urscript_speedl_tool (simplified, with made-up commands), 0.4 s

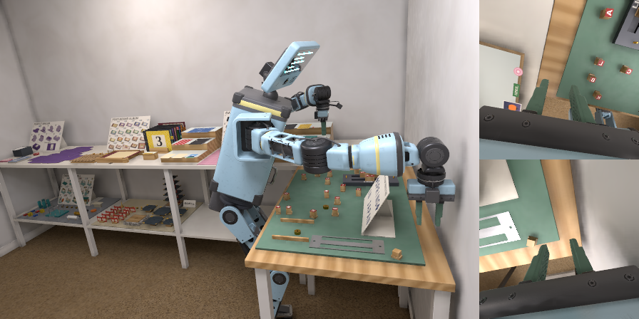R 489 504 860, 1 100 1, 94 0 -34, 36. L 406 421 1734, 0 100 -1, -30 -1 -96, 36. Base. Camera 633, -3 29 96, 99 11 0

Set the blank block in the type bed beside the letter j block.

right: speedl(in_tool([-0.005, -0.027, 0.017, 0.00, -0.02, 0.19]), a=5)
right: rq_move(172)
left: speedl(in_tool([0.000, 0.000, 0.000, 0.00, 0.00, 0.00]), a=5)
left: rq_move(172)
set_base([0.000, 0.000, 0.000])
